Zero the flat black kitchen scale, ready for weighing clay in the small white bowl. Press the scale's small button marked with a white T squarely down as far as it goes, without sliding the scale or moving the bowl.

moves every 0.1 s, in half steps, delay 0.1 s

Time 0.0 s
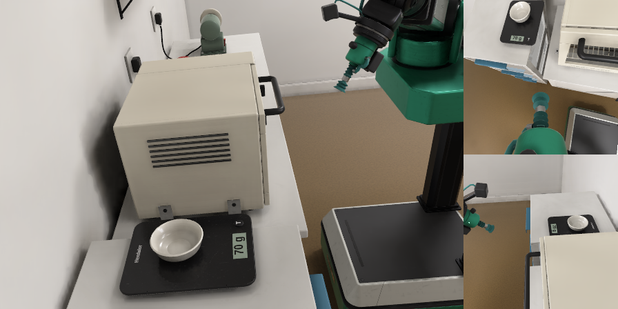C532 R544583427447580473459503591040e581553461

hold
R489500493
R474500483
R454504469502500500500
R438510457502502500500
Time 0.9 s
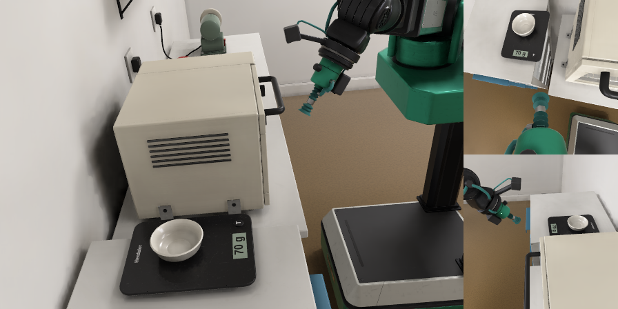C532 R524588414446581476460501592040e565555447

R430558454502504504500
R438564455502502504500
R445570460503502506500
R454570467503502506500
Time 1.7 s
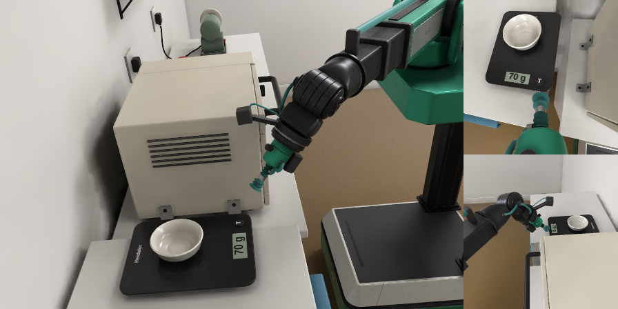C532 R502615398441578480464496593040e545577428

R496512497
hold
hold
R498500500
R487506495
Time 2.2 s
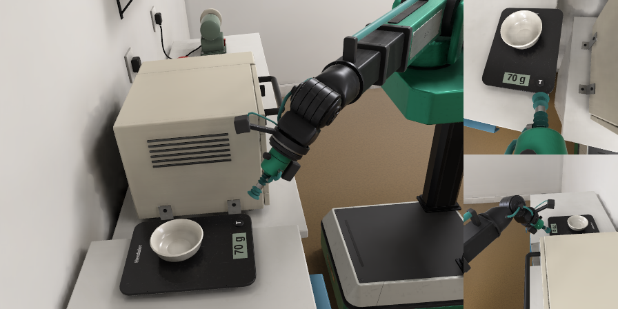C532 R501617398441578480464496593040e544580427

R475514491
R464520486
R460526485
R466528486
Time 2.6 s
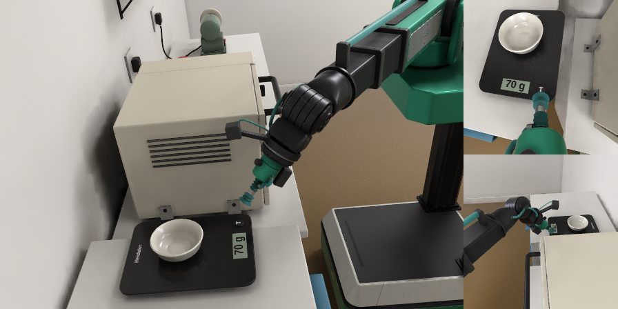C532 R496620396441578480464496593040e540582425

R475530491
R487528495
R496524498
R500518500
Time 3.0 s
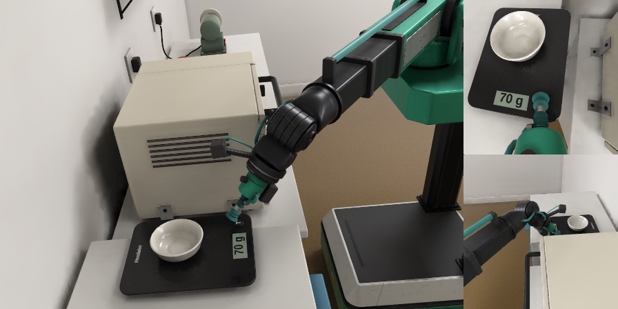C532 R491626394441578480464496593040e535588423

R502516502
R502512502
R500510500
hold
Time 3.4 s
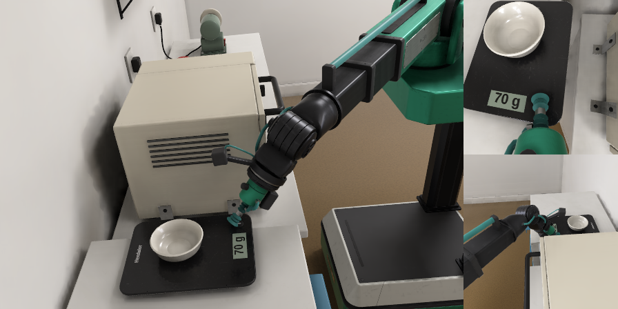C532 R491629394441578480464496593040e535591423

hold
R500504500
hold
R500502500
R500488500
R500470500
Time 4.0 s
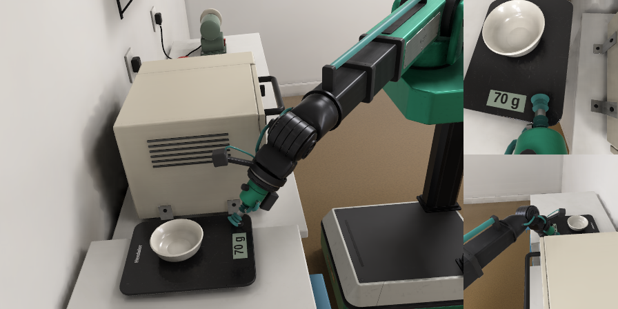C532 R491629394441578480464496593040e535591423

R506446501
R515428506
R529420511
R540420513
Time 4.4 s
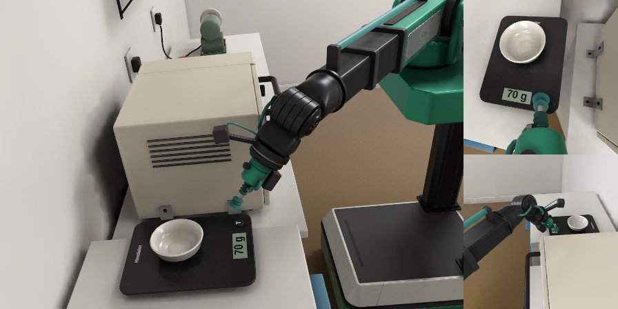C532 R493617394441578480464496593040e536582423

R544432515
R538452514
R523474507
R510488503
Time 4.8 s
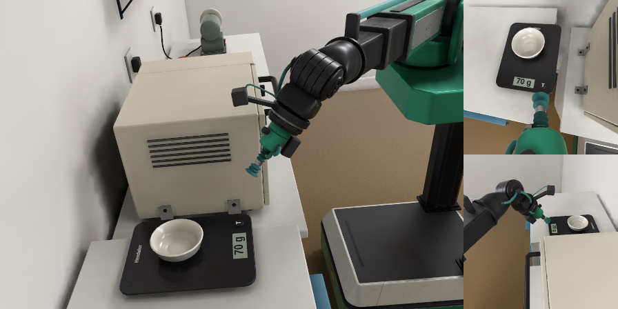C532 R502604397441578480464496593040e544569427

R502496502
hold
hold
R500500500
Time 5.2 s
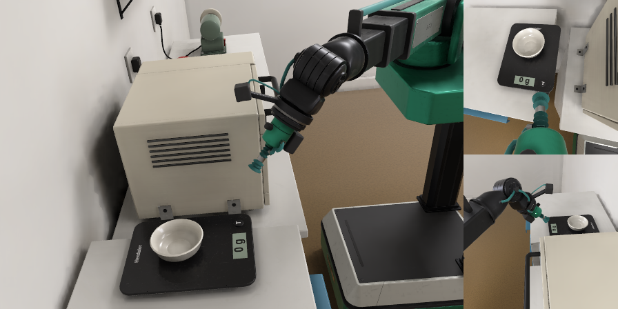C532 R503603398441578480464496593040e546568427

hold
hold
hold
hold
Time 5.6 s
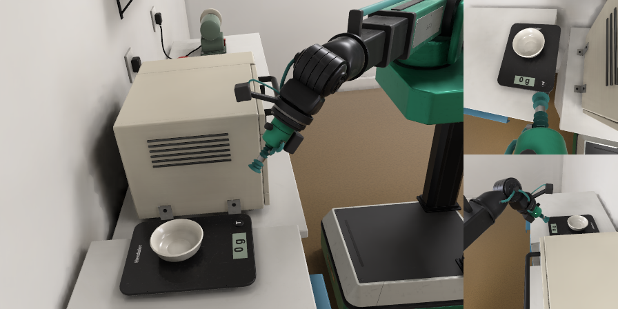C532 R503603397441578480464496593040e546568427

hold
hold
hold
hold
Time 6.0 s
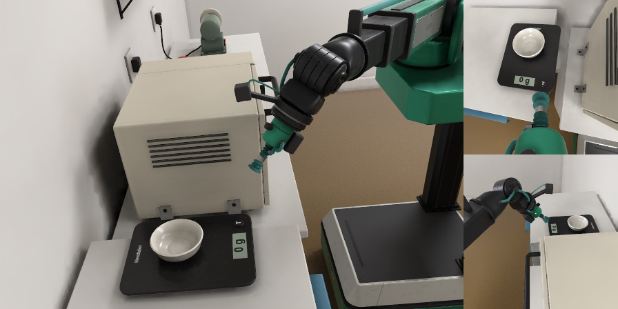C532 R503603397441578480464496593040e546568427

done
